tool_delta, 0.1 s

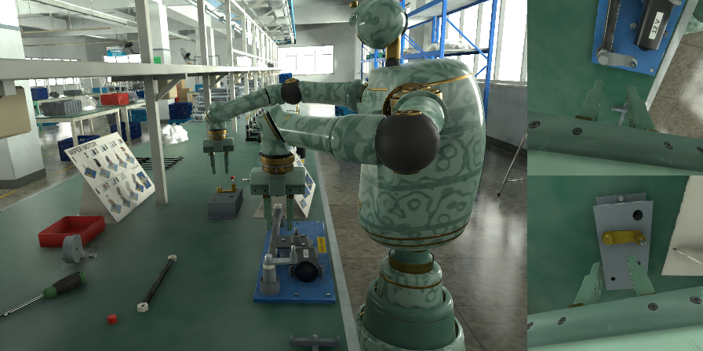R -176 357 1504, 0 100 -3, 100 0 7, 36. L 21 320 833, 0 100 2, 100 1 -9, 33. Base. Camera 500, -1 25 97, 100 4 0

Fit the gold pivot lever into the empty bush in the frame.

R519492507501501517500 L500500500 B500500500
